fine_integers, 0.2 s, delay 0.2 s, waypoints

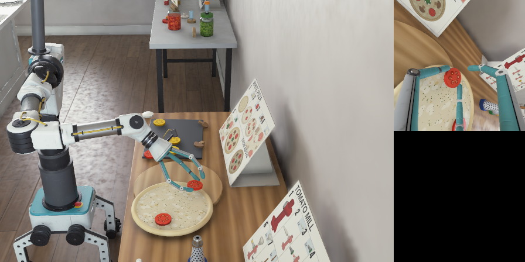R 663 -579 98, 73 -31 -61, -5 -92 40, 55, tips 0 -34 199, 28 16 199, -30 19 199. Base. Camera 607 -1894 1066, 4 86 -50, 100 -4 0
66252,-57891,9789,25049,1618,11125,5486,0,-3434,19947,2753,1551,19874,-3036,1851,19916,0,0,0

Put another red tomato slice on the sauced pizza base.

65913,-61878,5477,24990,1332,11043,5082,0,-3221,19922,2738,1532,19874,-2885,1549,19916,-6,-19,0
